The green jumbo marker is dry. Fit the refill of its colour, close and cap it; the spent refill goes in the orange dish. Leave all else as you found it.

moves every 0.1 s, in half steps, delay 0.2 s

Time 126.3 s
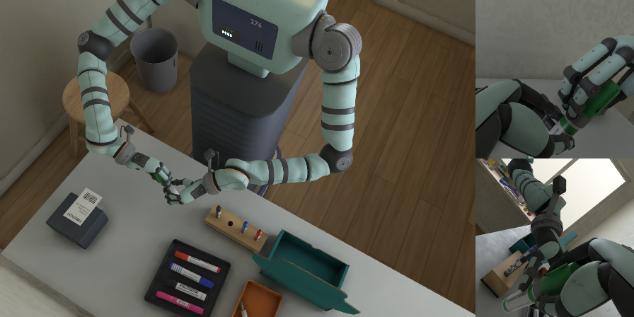C562 R469756363541587474579451463017t511523604i518554605m504551605e417722452 L473762361427554542549500587015t512476605i518449606m502448604e589740378

hold
Rt504514496i499490497
R502496503503508498500t504517495i499488496m500495498
R501496502508520494500t505518495
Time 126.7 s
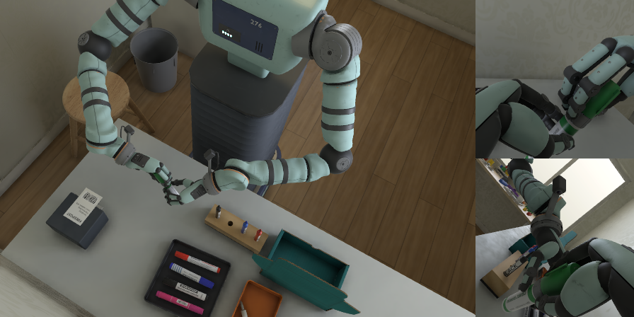C562 R469756363542587474579451463017t512523604i518554605m504551605e417722452 L473762361427554542549500587015t512476605i518449606m502448604e589740378

R501498502510522493500t504515496i499489497m500496499
Rt505513497i499491497m500497499
Rt505514496i499490497
R501496502t505516495i499488496m500496498
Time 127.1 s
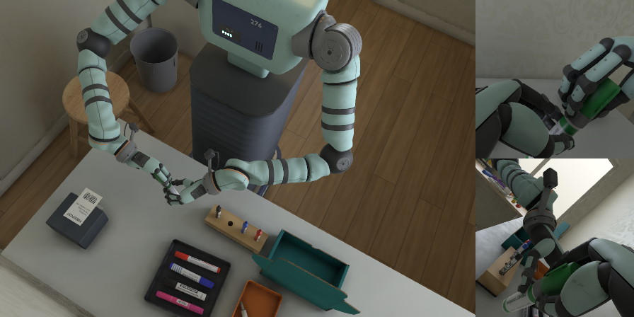C562 R469756363542587474572451451017t511523604i518554605m503551605e416722454 L473762361427554542549500587015t512476605i518449606m502448605e589740378

Rt505518495m500495498
R501496502503508498500
R501496502508518494500e489488508
R502496503508518494500
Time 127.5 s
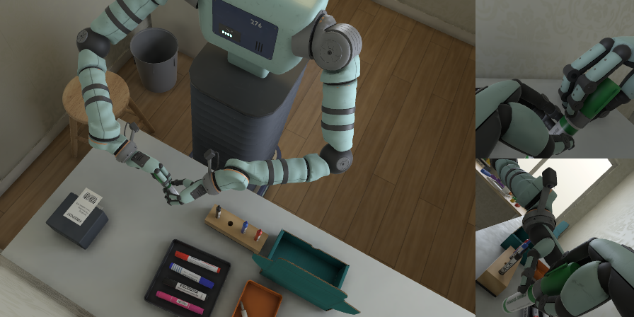C562 R469756363542587474571451450017t511523604i517554605m503551605e416722454 L473762361427554542549500587015t512476605i518449606m502447605e589740378

R501496502505510496500
hold
hold
hold
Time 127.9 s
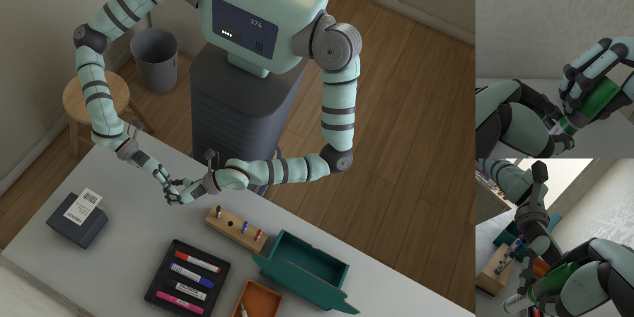C562 R469756363542587474565451441017t511523604i517553605m503551605e414720456 L473762361427554542549500587015t512475605i518449606m502447605e589740378

hold
R501496502506512498500
R501498502511522494500
R501498502506516495500t507518494
R502496503
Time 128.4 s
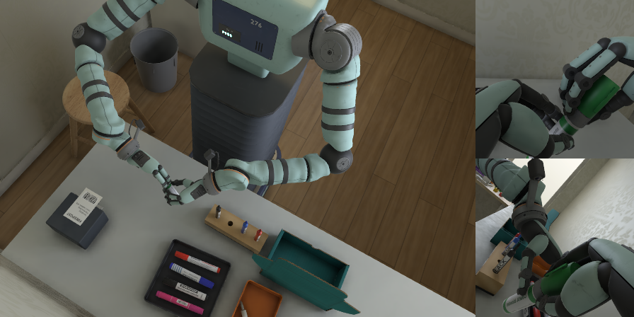C562 R469756363542587474560452436017t511523604i517553605m503551605e413719456 L473762361427554542549500587015t512475605i518449606m502447605e589740378

R501496502502502499500
hold
hold
R501498502505512496500
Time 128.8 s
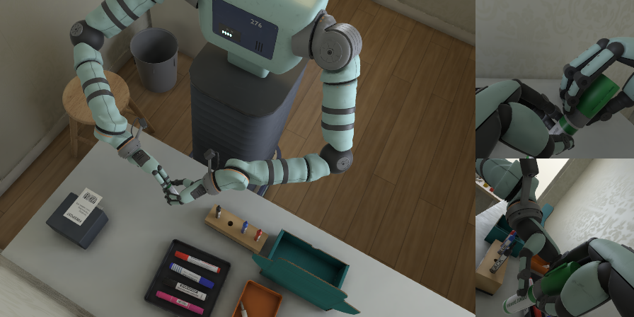C562 R469756363542587474557453432016t511523604i518554605m503551605e412718456 L473762361427554542550500587015t512475604i518449606m502447605e589740378

R501496502510522493500
R502496503506516495500
hold
R501496502500502500500
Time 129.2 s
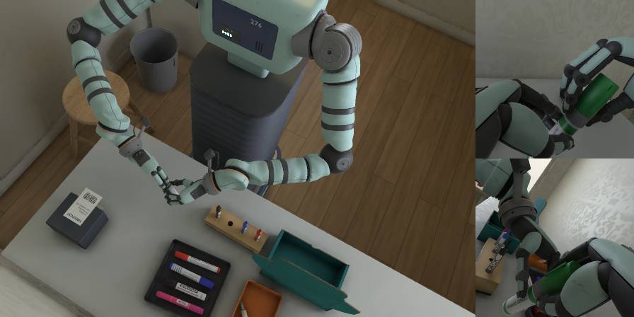C562 R469756363542587474548454425016t511523604i518554605m503551605e411715457 L473762361427554542550500587015t512475604i518449606m502447605e589740378

hold
L501498502500498500500
hold
hold
